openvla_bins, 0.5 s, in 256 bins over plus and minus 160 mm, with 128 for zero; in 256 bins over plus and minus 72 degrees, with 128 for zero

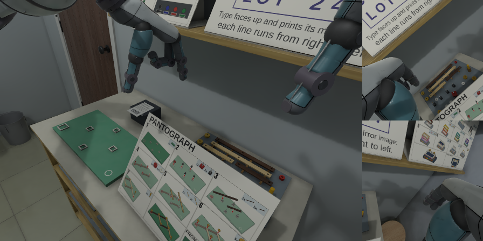R 187 -21 198, -5 82 57, 100 0 9, 119, tips 21 -14 152, 30 130 154, 6 130 155. L -54 -96 456, -6 81 58, -83 29 -48, 85, tips 22 14 152, 22 -129 153, 8 -54 93. Base. Camera 609, 6 -81 -58

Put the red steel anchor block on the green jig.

128 128 128 128 128 128 255 128 128 128 128 128 128 128 128 128 168 144 168 127 141 137 137 128 118 129 128 145 130 128 128 128 128 128 128
